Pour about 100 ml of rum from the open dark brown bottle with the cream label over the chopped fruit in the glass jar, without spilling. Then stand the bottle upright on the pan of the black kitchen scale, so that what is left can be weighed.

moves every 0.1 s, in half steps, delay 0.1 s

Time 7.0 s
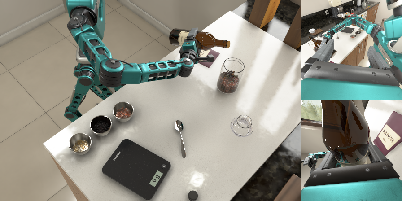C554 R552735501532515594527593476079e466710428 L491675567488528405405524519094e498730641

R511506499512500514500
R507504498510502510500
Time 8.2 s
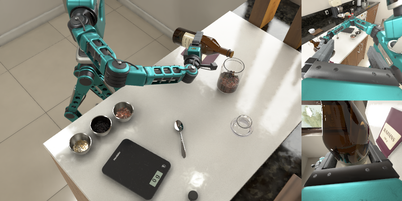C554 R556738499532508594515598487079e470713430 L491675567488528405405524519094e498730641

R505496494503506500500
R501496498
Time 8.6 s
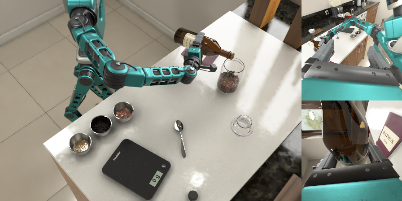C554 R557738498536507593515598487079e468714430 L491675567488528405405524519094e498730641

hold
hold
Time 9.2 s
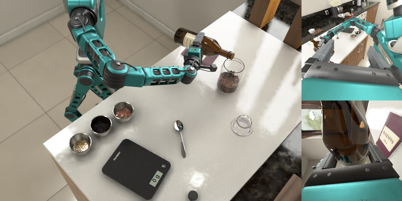C554 R557737498536507593515598487079e468714430 L491675567488528405405524519094e498730641

hold
R497482500510500510500
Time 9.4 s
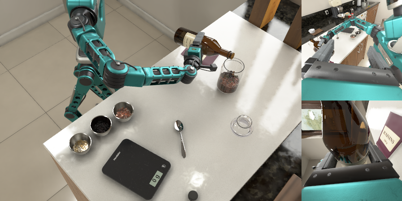C554 R557737498536507593515598487079e468714430 L491675567488528405405524519094e498730641

R498468503519500522500
R499462502522500524500
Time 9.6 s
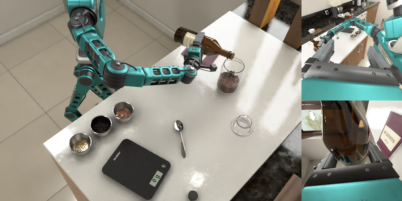C554 R557736498536505593512599490079e468714429 L491675567488528405405524519094e498730641

R500464500521500521500e497488500
R501472498515500517500
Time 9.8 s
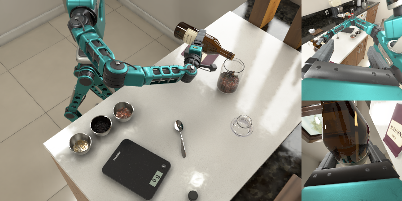C554 R557732498536501593502600498079e468713429 L491674567488528405405524519094e498730641

R501482498510500510500
R501490498
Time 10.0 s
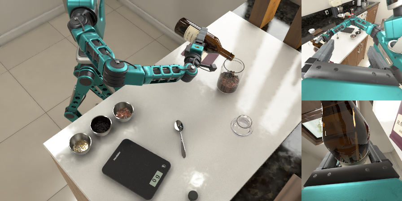C554 R557729498536498593495600504079e468712430 L491675567488528405405524519094e498730641

R500494500502500501500
R499496502502500501500
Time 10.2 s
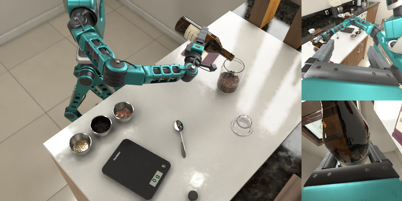C554 R557728498536497593494600506079e468712430 L491675567488528405405524519094e498730641

R499496502502500501500
R500496500
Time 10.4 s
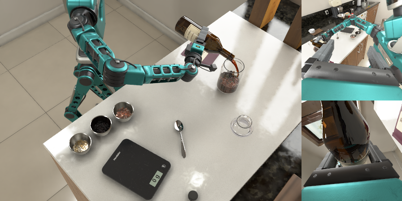C554 R557728498536496593493600507079e468712430 L491675567488528405405524519094e498730641

hold
R500496500502500501500
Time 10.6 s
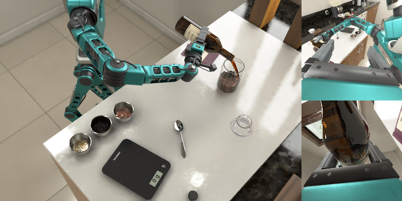C554 R557728498536496593492599507079e468712430 L491675567488528405405524519094e498730641

R498494499
R497494500502500501500
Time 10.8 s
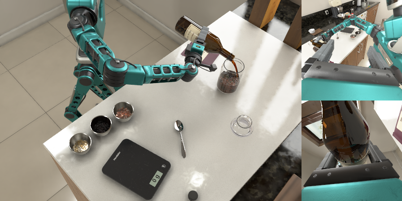C554 R558728498536496593492599507079e468712430 L491675567488528405405524519094e498730641

R499496502502500501500
R500496500
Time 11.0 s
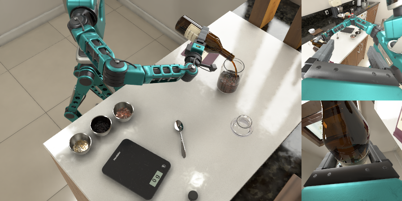C554 R557728497536496593492599507079e468711430 L491675567488528405405524519094e498730641

R500496500502500501500
R500494500
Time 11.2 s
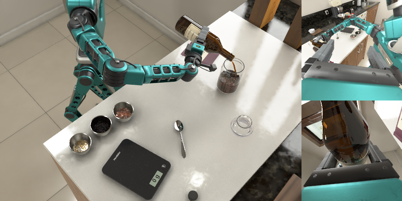C554 R557728498536496593491599508079e468711430 L491675567488528405405524519094e498730641

R500494500502500501500
hold
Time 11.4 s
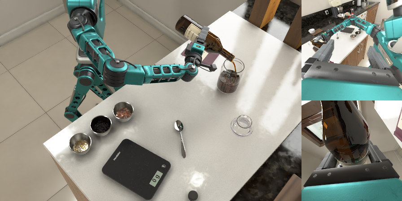C554 R558727497536496593491599508079e468711430 L491675567488528405405524519094e498730641

R499496502502500501500
R500494500
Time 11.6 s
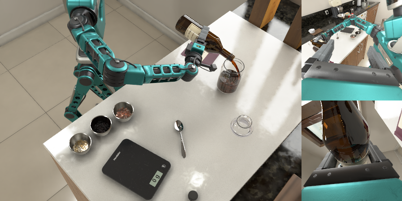C554 R558727497536496593490599508079e468711430 L491675567488528405405524519094e498730641

R498494499502500501500
hold
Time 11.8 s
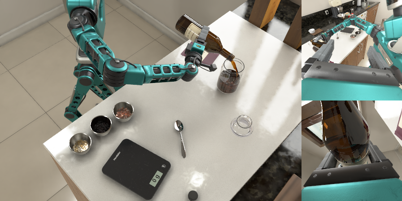C554 R558727497536496593490599509079e468711430 L491675567488528405405524519094e498730641

hold
R499502502498500496500
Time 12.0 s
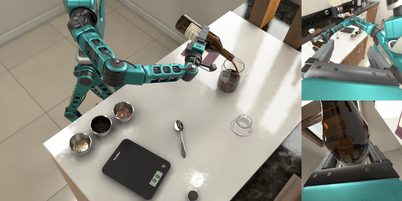C554 R557727497536495593489599509079e468711430 L491675567488528405405524519094e498730641

R498510503494500491500
R496518505488500486500
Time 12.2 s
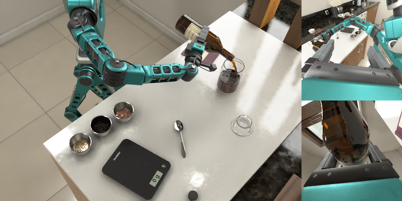C554 R557727497536496593490599508079e468711430 L491675567488528405405524519094e498730641

R495522504485500483500
R496522502485500481500
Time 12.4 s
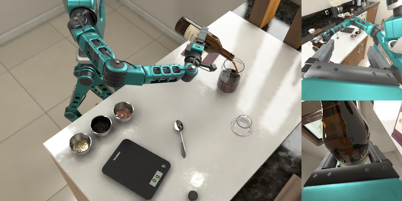C554 R557729498536498593496600504079e468712430 L491675567488528405405524519094e498730641

R499524502485500481500
R500524500483500482500
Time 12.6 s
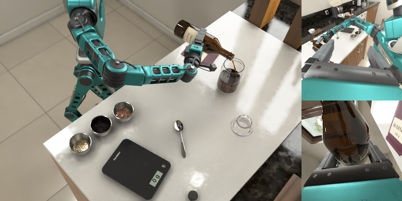C554 R557732498536501593503600497079e468712429 L491675567488528405405524519094e498730641

R501522498487500485500
R501512498493500490500
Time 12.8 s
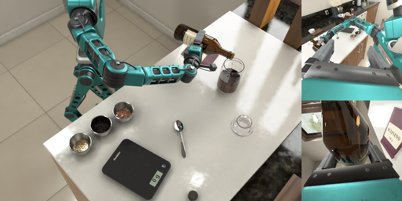C554 R557735498536505593510599490079e468713430 L491675567488528405405524519094e498730641

R500502500
hold
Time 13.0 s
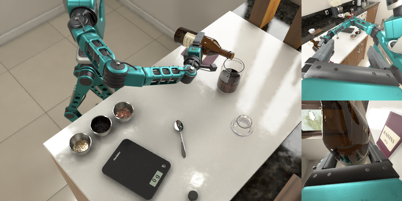C554 R557737498536507593515598487079e468714430 L491675567488528405405524519094e498730641

hold
hold
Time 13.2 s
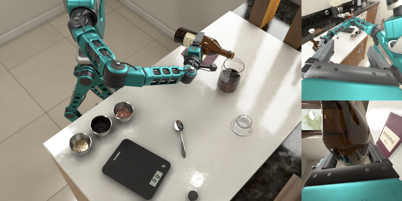C554 R557737498536507593515598487079e468714430 L491675567488528405405524519094e498730641

hold
hold
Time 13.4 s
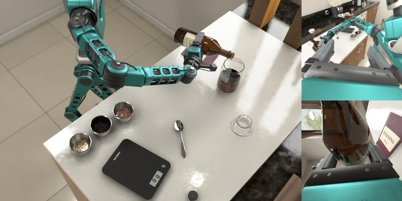C554 R557737498536507593515598487079e468714430 L491675567488528405405524519094e498730641

hold
hold
